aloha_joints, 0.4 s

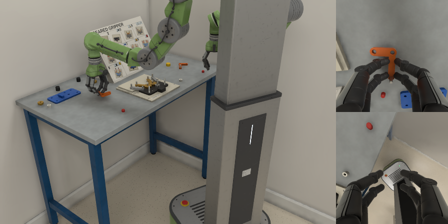R joints -11 -49 68 84 134 130 -89, 344 -143 90, 0 0 -100, -59 -81 0, 36, tips 19 -26 147, 18 26 146, -18 26 147, -18 -26 147. L joints 37 11 15 75 135 126 26, 437 469 38, 0 0 -100, -30 95 0, 8, tips 19 11 145, 18 -12 145, -18 -14 145, -18 11 146. Torso joints 830. Base. Camera -1126 855 776, 79 -39 -48, -45 -90 -1
[0.649, 0.194, 0.264, 1.309, 2.363, 2.198, 0.451, 0.06, 0.019, 0.011, 0.145, 0.018, -0.012, 0.145, -0.018, -0.014, 0.145, -0.018, 0.011, 0.146, -0.197, -0.849, 1.180, 1.468, 2.331, 2.261, -1.561, 0.29, 0.019, -0.026, 0.147, 0.018, 0.026, 0.146, -0.018, 0.026, 0.147, -0.018, -0.026, 0.147, 0.830, 0.000, 0.000, 0.000]

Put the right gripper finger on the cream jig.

[0.649, 0.160, 0.395, 1.344, 2.201, 2.436, 0.290, 0.00, 0.019, -0.013, 0.132, 0.018, 0.024, 0.123, -0.018, 0.022, 0.124, -0.018, -0.024, 0.123, -0.197, -0.848, 1.180, 1.467, 2.331, 2.260, -1.561, 0.29, 0.019, -0.025, 0.147, 0.018, 0.026, 0.146, -0.018, 0.026, 0.147, -0.018, -0.026, 0.146, 0.830, 0.000, 0.000, 0.000]
